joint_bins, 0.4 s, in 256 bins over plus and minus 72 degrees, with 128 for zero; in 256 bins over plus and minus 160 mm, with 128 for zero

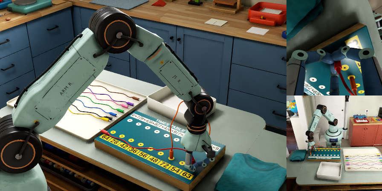R joints 35 34 100 9 38 -158, 400 -294 845, 1 0 -100, -46 89 -1, 4, tips 0 -7 127, 10 -2 127, -11 7 130. Torso joints 249. Base. Camera -497 -724 1669, 71 50 -49, 57 -82 -2

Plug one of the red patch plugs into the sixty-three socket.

128 128 128 128 128 128 3 128 128 128 128 131 131 127 127 128 128 128 128 128
